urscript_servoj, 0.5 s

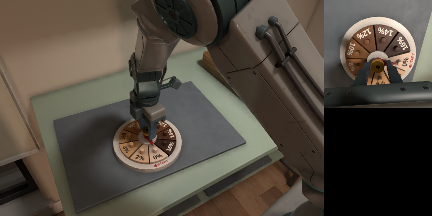R joints -33 42 -33 111 36 38 68, 534 59 76, 0 0 -100, -100 2 0, 38. Torso joints 581. Base. Camera 110 333 639, 58 -44 -69, -59 -81 3
servoj([-0.5779, 0.7273, -0.5840, 1.9350, 0.6336, 0.6652, 1.1907])
rq_move(166)
set_torso([0.581])
set_base([0.000, 0.000, 0.0000])

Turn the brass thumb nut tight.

servoj([-0.3744, 0.6653, -0.3167, 1.9304, 0.3449, 0.6005, 0.2672])
set_base([0.000, 0.000, -0.0003])
